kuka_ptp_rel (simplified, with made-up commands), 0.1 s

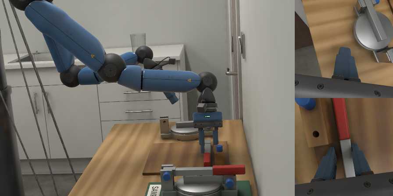R joints 5 38 45 -20 -86 -81, 625 -338 31, -7 -34 -94, -98 21 0, 33. L joints -11 8 102 15 -78 154, 571 62 112, 45 -35 -82, -62 -79 0, 0. Torso joints 765. Base. Camera 324 -1852 584, 7 97 -23, 99 -9 -7

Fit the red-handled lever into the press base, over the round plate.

R: PTP_REL {A1 -0.13, A2 -0.39, A3 2.47, A4 0.01, A5 -1.99, A6 -0.59}
R: GRIP(32.3)
